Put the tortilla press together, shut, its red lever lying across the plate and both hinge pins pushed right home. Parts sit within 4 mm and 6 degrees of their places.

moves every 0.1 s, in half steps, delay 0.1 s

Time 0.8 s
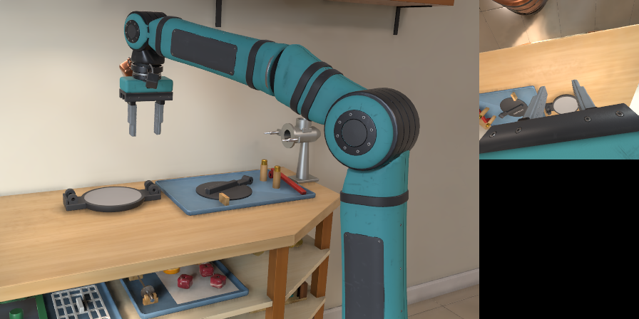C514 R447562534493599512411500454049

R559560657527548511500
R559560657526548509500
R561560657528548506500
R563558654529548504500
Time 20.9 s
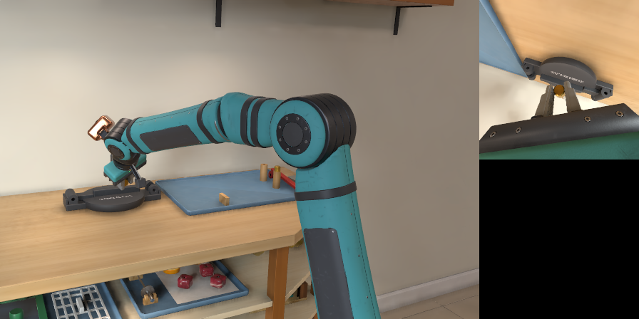C514 R414610580480572566428535440021

R371528390473536559500
R384534412476532550500
R413544453481522537500
R439554492
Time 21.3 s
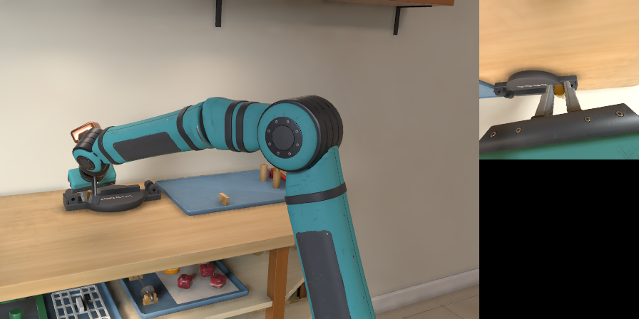C514 R395615565471573561412505452021

R465552518
R481542524
R491524516
hold
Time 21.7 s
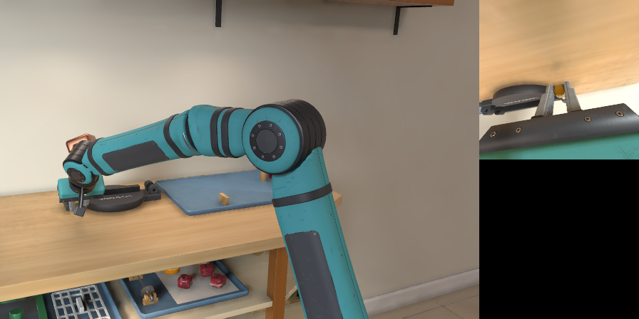C514 R390623568469574560411500454021

hold
R502498502
hold
hold
hold
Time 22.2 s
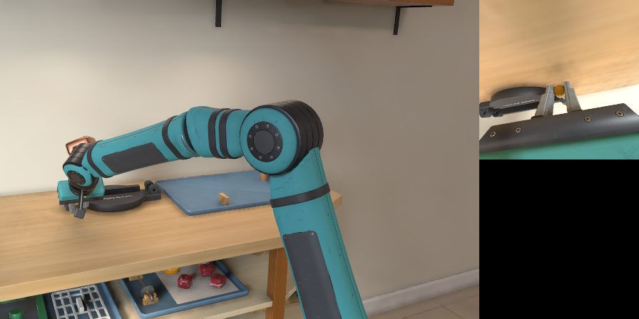C514 R390624568469574560411500454021

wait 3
R504496501
hold
hold
R502498502
R501500506
